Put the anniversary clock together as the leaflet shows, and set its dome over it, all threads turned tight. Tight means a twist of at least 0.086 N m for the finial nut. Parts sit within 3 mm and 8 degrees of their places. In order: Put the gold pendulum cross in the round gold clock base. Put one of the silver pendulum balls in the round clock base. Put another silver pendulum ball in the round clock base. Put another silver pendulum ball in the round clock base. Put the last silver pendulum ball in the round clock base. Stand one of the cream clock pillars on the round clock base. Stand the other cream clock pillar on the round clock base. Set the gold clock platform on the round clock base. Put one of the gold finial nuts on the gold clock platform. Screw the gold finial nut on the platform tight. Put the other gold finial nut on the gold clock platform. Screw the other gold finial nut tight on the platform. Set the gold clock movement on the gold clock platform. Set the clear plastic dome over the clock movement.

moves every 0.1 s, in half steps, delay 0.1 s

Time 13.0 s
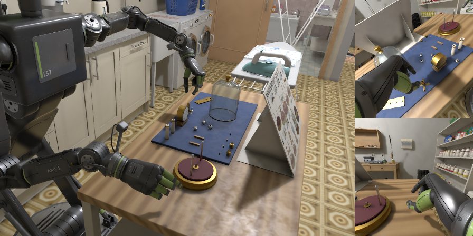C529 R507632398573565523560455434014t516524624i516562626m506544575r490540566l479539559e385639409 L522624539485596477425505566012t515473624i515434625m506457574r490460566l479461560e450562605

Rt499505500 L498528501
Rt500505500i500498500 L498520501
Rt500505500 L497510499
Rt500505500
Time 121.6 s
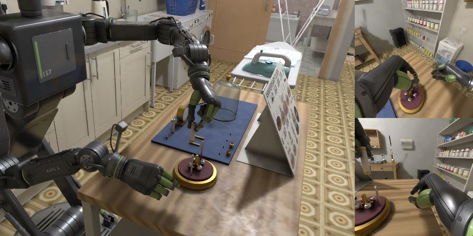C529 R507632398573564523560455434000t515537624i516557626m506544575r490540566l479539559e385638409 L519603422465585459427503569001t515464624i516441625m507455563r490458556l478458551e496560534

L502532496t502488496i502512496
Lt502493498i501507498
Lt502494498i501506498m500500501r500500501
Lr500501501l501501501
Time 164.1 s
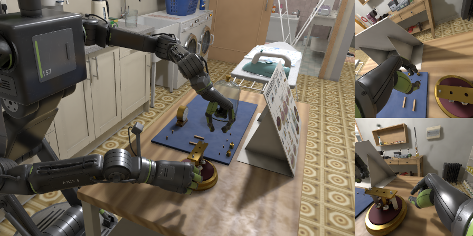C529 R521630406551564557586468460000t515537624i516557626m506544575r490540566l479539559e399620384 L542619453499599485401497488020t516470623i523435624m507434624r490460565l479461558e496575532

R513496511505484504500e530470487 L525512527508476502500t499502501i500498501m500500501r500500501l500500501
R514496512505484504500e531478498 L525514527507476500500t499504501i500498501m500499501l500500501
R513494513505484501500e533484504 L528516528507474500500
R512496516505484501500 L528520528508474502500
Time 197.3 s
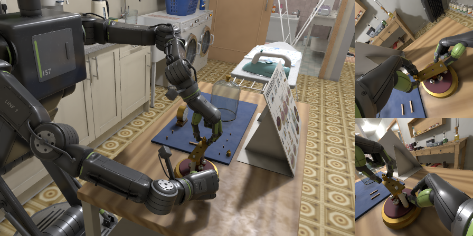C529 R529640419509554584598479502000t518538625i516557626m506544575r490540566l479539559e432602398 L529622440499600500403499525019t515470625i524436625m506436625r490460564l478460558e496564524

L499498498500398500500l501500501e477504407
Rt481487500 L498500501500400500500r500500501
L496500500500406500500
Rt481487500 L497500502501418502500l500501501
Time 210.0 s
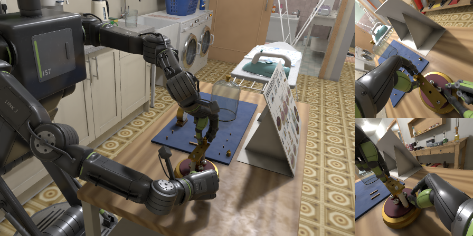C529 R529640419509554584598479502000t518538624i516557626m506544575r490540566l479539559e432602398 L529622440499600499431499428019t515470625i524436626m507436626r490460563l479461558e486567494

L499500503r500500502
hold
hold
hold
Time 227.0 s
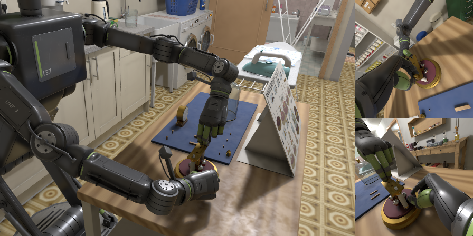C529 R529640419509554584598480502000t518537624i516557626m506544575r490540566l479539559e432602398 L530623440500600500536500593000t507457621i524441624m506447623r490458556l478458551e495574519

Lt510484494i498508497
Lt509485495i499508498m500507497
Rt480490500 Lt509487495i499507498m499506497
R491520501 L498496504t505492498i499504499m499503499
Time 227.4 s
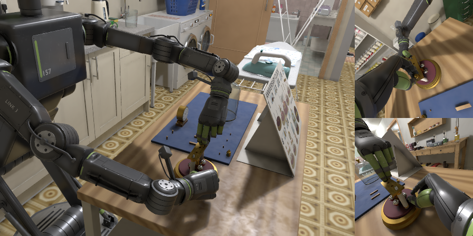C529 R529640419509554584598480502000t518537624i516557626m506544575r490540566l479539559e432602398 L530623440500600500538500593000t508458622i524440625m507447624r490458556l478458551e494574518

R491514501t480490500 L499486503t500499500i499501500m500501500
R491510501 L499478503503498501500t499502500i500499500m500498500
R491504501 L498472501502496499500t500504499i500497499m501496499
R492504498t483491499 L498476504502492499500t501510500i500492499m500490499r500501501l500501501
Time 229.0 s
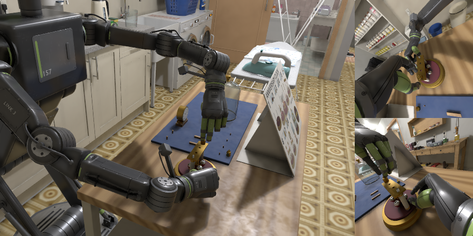C529 R529639419509555583598480503000t514536625i516557626m506544575r490540566l479539559e430604397 L530617440500600501505499600028t514475625i523431625m506432625r490460565l479461560e496571528

Rt494497500 L498496501500484500500
Rt495498500 L497498499500484500500
L497498499500486500500
L498498501500486500500
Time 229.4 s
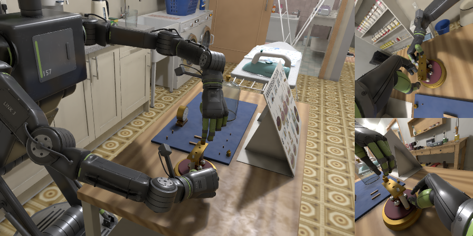C529 R528639419509555583598480503000t514536624i516557626m506544575r490540566l479539559e430604397 L529617440500600501494499600028t514475625i523431625m506432625r490460566l479461560e496570530

Rt495498500 L500496500500484500500
L498498501500484500500
Rt496498501 L498498501500486500500
L498498501500486500500e501490502
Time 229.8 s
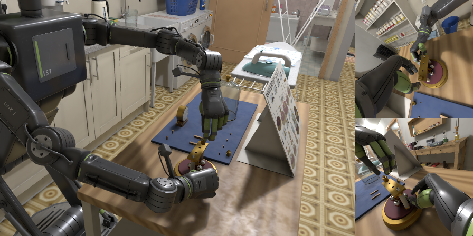C529 R528639419509555583598480503000t515537624i516557626m506544575r490540566l479539559e430604397 L530617440499600501482499598028t514475625i523431625m506432625r490460566l479461560e496569532

L498498501500484500500
L498498501499484498500
Rt496497500 L498496501500486500500
L498498501500486500500
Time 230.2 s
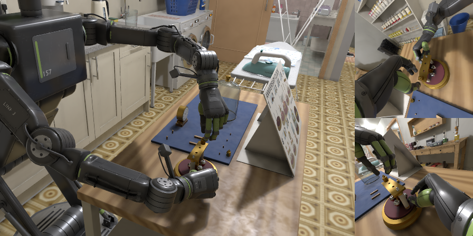C529 R528639419509555583598480502000t515538625i516557626m506544575r490540566l479539559e430604397 L530617440500600501471499596028t514475625i523431625m506432625r490460566l479461560e496567533

L497498499500484500500
L497498499500484500500
L497496499500486500500
L498496501500486500500
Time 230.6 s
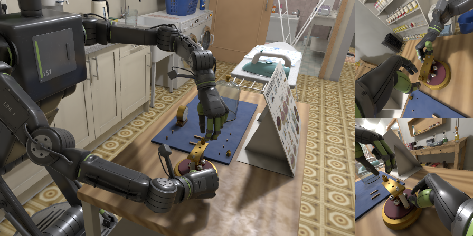C529 R528639419509555583598480503000t515538624i516557626m506544575r490540566l479539559e430604397 L530617440499600501460499592028t514475625i523431625m506432625r490460566l479461560e496566534

Rt496496500 L498498501499486498500
L498498501499484498500
L497498499500484500500
L497498499500486500500
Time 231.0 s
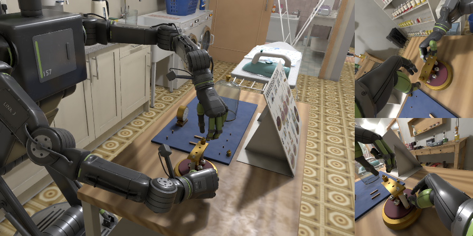C529 R528639419509555583598480502000t516537624i516557626m506544575r490540566l479539559e430604397 L530617440499600501449499586028t514475625i523431625m506432625r490460566l479461560e496565534

L497498499500486500500
L498498501500484500500e500490496
Rt496497501 L497498502500484500500
L498496501500486500500
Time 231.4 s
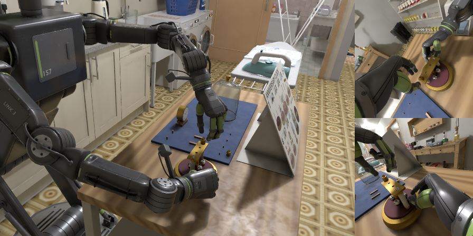C529 R528639419509555583598480503000t516537624i516557626m506544575r490540566l479539559e430604397 L530617440499600501440499580028t514475625i523431625m506432625r490460566l479461560e496564534

L498498501500486500500
L497496499500484500500
L497498499500484500500
L498498501500486500500
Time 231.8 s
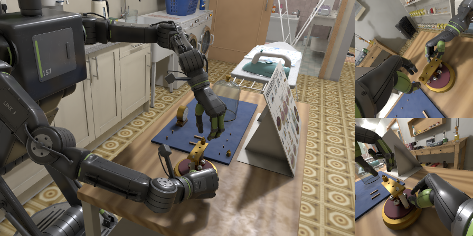C529 R528639419509555583598480503000t516537624i516557626m506544575r490540566l479539559e430604397 L530616440499600501431499572028t514475625i523431625m506432625r490460566l479461560e496563533

L498498501500486500500
L498496501500486500500
L497498499500486500500
L498498501500488500500
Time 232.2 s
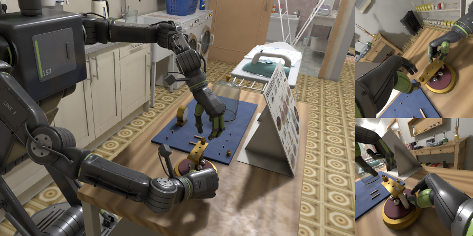C529 R528639419509555583598480503000t516537624i516557626m506544575r490540566l479539559e430604397 L530616440498600500424499565028t514475625i523431625m506432625r490460566l479461560e496563532

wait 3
Rt496498501
hold
L496498500
Rt496497500
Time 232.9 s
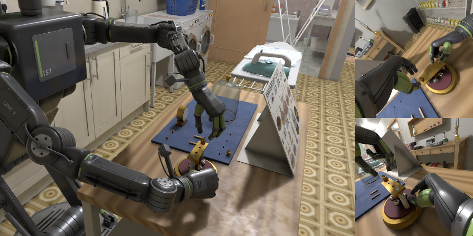C529 R528639419509555583598480503000t516538625i516557626m506544575r490540566l479539559e430604397 L530616440498600500421499562028t514475625i523431625m506432625r490460566l479461560e496563531

hold
hold
hold
R494490501 L491500501501500497500
R494480501 L487500501500500496500
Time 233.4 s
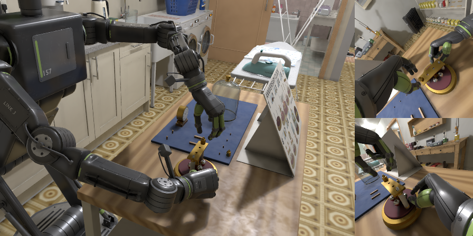C529 R528639419509555583598480503000t515538624i516557626m506544575r490540566l479539559e430604397 L529616440499600500421499562028t514475625i523431625m506432625r490460566l479461560e496563531

R497478502499500498500 L488500500
R497484502t502501500
R497502502t503502500
R497516502
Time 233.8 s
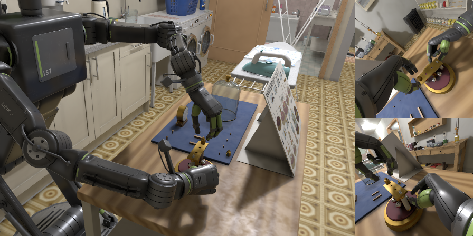C529 R528636419509555583598480503000t513536625i516557626m506544575r490540566l479539559e428605395 L528617440500600500421500562028t514475625i523431625m506432625r490460566l479461560e496563531

R497512502
hold
hold
R497498502
R498502501
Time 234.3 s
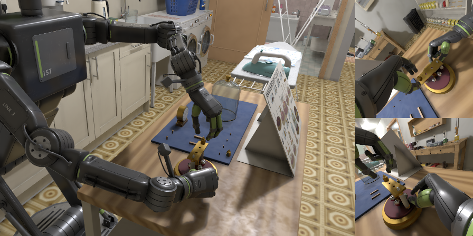C529 R528639419509555583598480503000t515537625i516557626m506544575r490540566l479539559e429605396 L528617440500600500421500562028t514475625i523431625m506432625r490460566l479461560e496563531

R499504503
R498504504
R497504502 L498498501
Rt497499500
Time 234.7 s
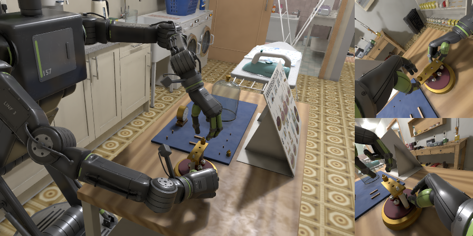C529 R529640420509555583598480503000t517538625i516557626m506544575r490540566l479539559e430604397 L528617440500600500421500562028t514475625i523431625m506432625r490460566l479461560e496563531

hold
Rt495499500
hold
R497508502t494498500
R497512502
R495514503498502501500t493498500
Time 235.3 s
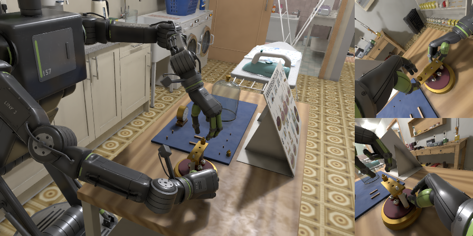C529 R529640419509555583598479503000t518538624i516557626m506544575r490540566l479539559e431603398 L528617440500600500421500562028t514475625i523431625m506432625r490460566l479461560e496563531

R495516503t492498500
Rt491497500
Rt489496500
Rt487495500
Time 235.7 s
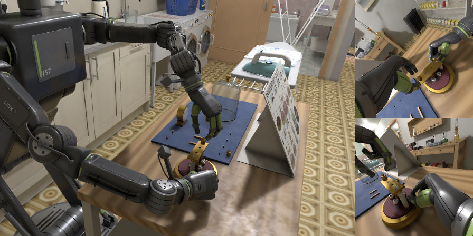C529 R528641419510555583598480502000t520539624i516557626m506544575r490540566l479539559e431603398 L528617440500600500421500562028t514475625i523431625m506432625r490460566l479461560e496563531

Rt486495500
Rt486495500 Lt501498500
R497516502t485495500 L498502501t501493498i500503499m500503499l500500499
R497520502t484495500 L500506500500498500500t500498500i500503500m500502500l501500500
Rt483495500 L500510500t500494499i500503500m500503499l500500499
Rt482495500 L500510500t501490497i500504499m500504498r500500497l500500498
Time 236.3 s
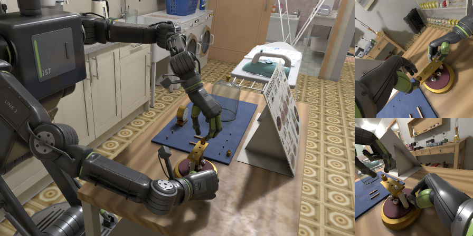C529 R529640419510554583598479502000t520538623i516557626m506544575r490540566l479539559e432603398 L528618440500600500421500561022t515471624i523434625m506434625r490460566l479461559e496563531

Rt481495500 L501510502t500501500i501500500m500500501r500500501l500500501
R495520503t480495500 L501508502i500499500m500499501r500500501l500500501
Rt479495500 L501508502i500498501
Rt479494499 L500510500
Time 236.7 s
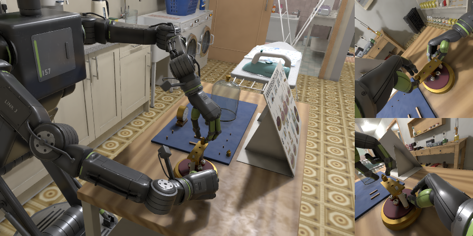C529 R529640419510554583598479502000t519538624i516557626m506544575r490540566l479539559e432602398 L528620440500600500421500561020t515470624i524435625m506435625r490460566l479461560e496565531

Rt479494499 L500510500
Rt478493498 L500510500
hold
Rt477493498
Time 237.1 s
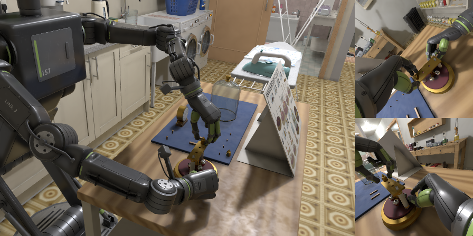C529 R529640419510554584598479502000t518538624i516557626m506544575r490540566l479539559e432603398 L527622440500600500421500561022t515472624i524434626m506434625r490460566l478461560e496566531

Rt477493498
Rt476493498
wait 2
R496524500t477493498 L503500501
R496522500 L504500500
Rt478492498
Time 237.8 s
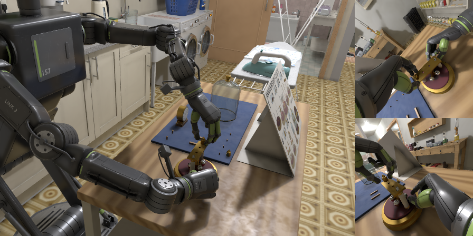C529 R529640420510554584598479502000t516537624i516557626m506544575r490540566l479539559e432602398 L528622440500600500421500561022t515472624i524434626m506434625r490460566l478461560e496566531

hold
Rt479493499
hold
Rt480493499 Lt500496500i500505500m500505500
Rt480493499
Lt500496500i500506500m500505500
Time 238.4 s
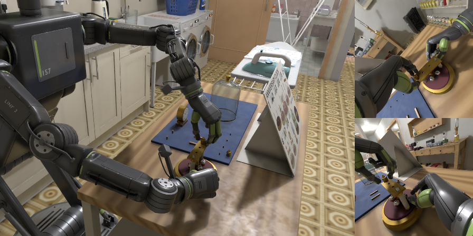C529 R529639420510554584598479502000t516537624i516557626m506544575r490540566l479539559e432603398 L528622440500600500421500561021t515471624i524435626m506435625r490460566l478461560e496566531

Rt481493499 Lt500496500i500506500m500505500
Li500505500m500505500
Lt500496500
Rt482493499 Lt501495498i499504498m500503498
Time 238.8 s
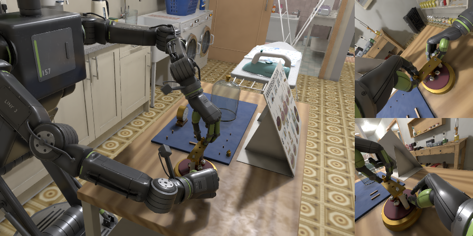C529 R529640420510554584598479502000t516537624i516557626m506544575r490540566l479539559e432603398 L528622440500600500421500561010t515467624i524442626m506441626r490460566l478461560e496566531

Lt502484494i498508496m499507495r500500498l500500498
Lt503475489i497513494m499512493r500500497l501500497
hold
Rt482493499 Lt503474489i498514495m499512495r500500497l501499497
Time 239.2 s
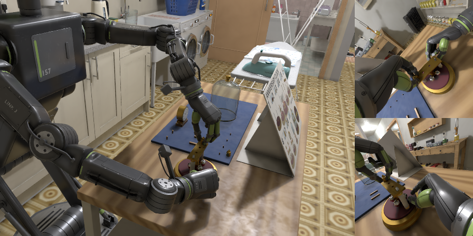C529 R529640420510554584598479502000t517537624i516557626m506544575r490540566l479539559e432603398 L528622440500600500421500561006t515465623i523443625m506443624r490460564l479461558e496566531

Lt503473488m499512494r500500497
Rt483493499 Li497514494l500500498
Lt503475489i496513495m501510495r500500497l500500498
Lt502477490i496512495m501509495l500500498
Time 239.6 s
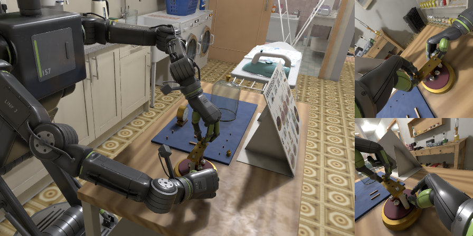C529 R529640420510554583598479502000t517537624i516557626m506544575r490540566l479539559e432603398 L528622440500600500421500561005t515464623i524444625m505444624r490460561l479460555e496566531

Lt502478491i498511495m501508496r500499497l500499498
R494522501t483494500 Lt501480492i498511495m500507496l500499498
Lt501481493i498510496m500507497
Lt501482493r499499498l500499498
hold
L499498498498508501500r499499499e500494504
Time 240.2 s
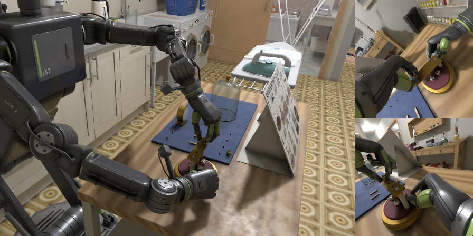C529 R529640420510554583598479502000t517538624i516557626m506544575r490540566l479539559e432603398 L528622440500600500421500561006t516465624i524443625m506444624r490459557l479459552e496566531

L499498498498520501500
L499498498500530500500t501481493r500498500
L499498498500538500500
Rt484493500 L499498498500544500500
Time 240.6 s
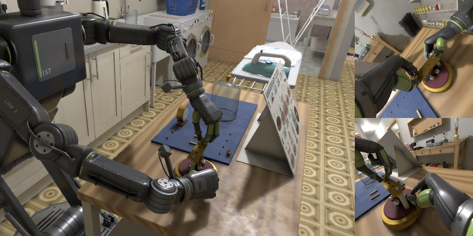C529 R529640420510554583598479502000t517538624i516557626m506544575r490540566l479539559e432603398 L528622440500600500429500570006t517465624i524443625m506444624r490458556l478458551e496566532

L499498498500544500500
L497498499500544500500t497482493m500505498
L497500499500544500500
L496500498500542500500t495483493i497512495m500503498
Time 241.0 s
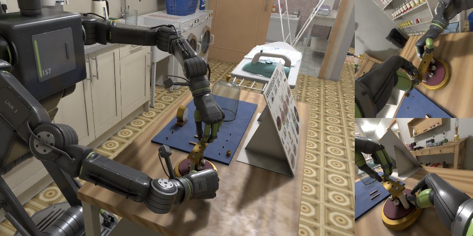C529 R529640419510554583598479502000t518537624i516557626m506544575r490540566l479539559e432603398 L528622440500600500455500589005t519464624i525442626m506446624r490457556l478458551e496567535

L496500498501538502500
L496500498501528502500
L495498499500514500500
L495498499t495481492i497513495
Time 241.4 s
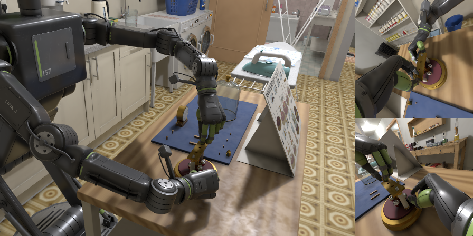C529 R529640419510554583598479502000t518537624i516557626m506544575r490540566l479539559e431603398 L529622440500600499480501598005t519464624i524442625m506447623r490457556l478458551e496570533

Rt483494500 Lt494480492i497514495
hold
L499498498500500500500
hold
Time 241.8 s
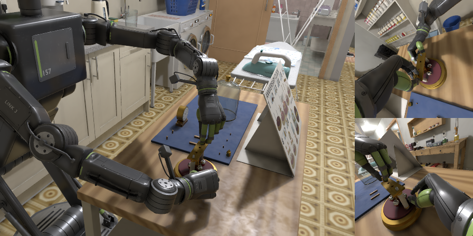C529 R529640419510554583598479502000t518537625i516557626m506544575r490540566l479539559e431603398 L529622440500600499482501598005t518464623i524441626m506446624r490457556l478458551e496570533

hold
L497500499t502479492i497517494m500505499
Lt507482493i496517493
Rt483493499 Lt511483494i497514495m499508497
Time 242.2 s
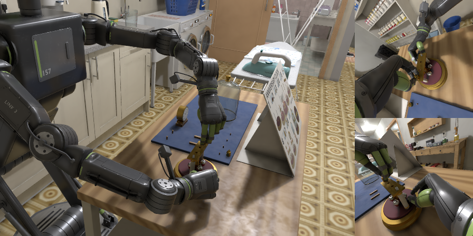C529 R529640419510554583598479502000t518538625i516557626m506544575r490540566l479539559e431603398 L529622440501600498482502598000t506458621i524443625m506447623r490457556l478458551e496571533

hold
Lt511485494i497514495m499509495
Lt511489496i497511496m500505497r500501501l500500501
Lt510502500i499502498m500497499r500502503l500501503
Lt509514502i499493499m500488501r500501505l500501505
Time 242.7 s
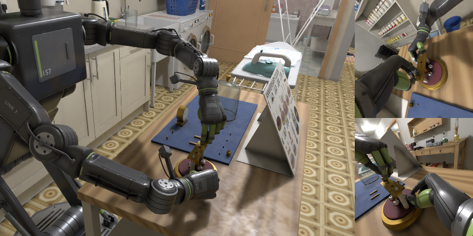C529 R529640419510554583598479502000t518537624i516557626m506544575r490540566l479539559e431603398 L529622440501600498482502598000t506457621i524444626m506447624r490457557l478458551e496571533

Lt509516503i499491500m500487502r500502508l501502505
L495500503t509516503i499491500
Rt483494500 Lt505508502i500495500l500500502
Lt501502501i500499500m500499500r500500502l500500502
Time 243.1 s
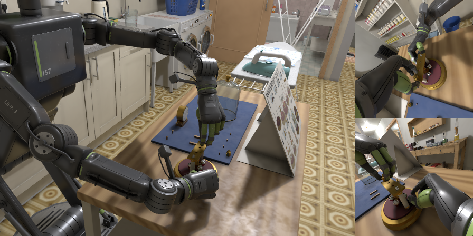C529 R529640420510554583598479502000t518538624i516557626m506544575r490540566l479539559e431603398 L528622440500600499482501598024t516473624i524434625m506434626r490460565l479460557e496571534

Lt499498500
R495522503 Lm500501499
Lt499497500l500500501
hold
Rt482493500
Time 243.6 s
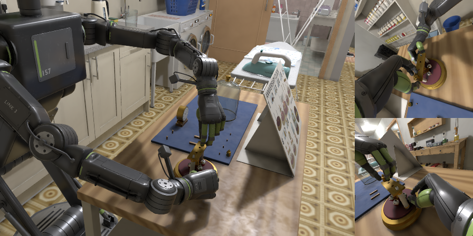C529 R529640419510554583598479502000t518538624i516557626m506544575r490540566l479539559e432603398 L528622440500600499482501598023t515472624i524434625m506434625r490460566l478460559e496571533

Ll501501501
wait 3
Rt482492499 L498500501i500501500
L497500499501498502500
L498500501501488502500
L500498500500478500500
L501498502499474498500
